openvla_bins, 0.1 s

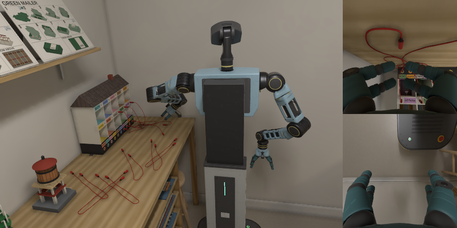R 595 340 1809, 9 93 36, -96 -2 28, 112, tips 19 -66 131, 19 66 131, -19 66 131, -19 -66 131. L -63 31 2082, -61 62 49, -32 37 -87, 16, tips 18 17 108, 19 -15 107, -19 -15 107, -19 15 107. Base. Camera 1681, -8 -93 -36

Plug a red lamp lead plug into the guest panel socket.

128 128 128 128 128 128 255 128 128 128 128 128 128 128 128 128 128 128 128 128 128 128 129 128 128 40 128 129 130 128 126 130 128 125 130 128 130 130 128 128 128
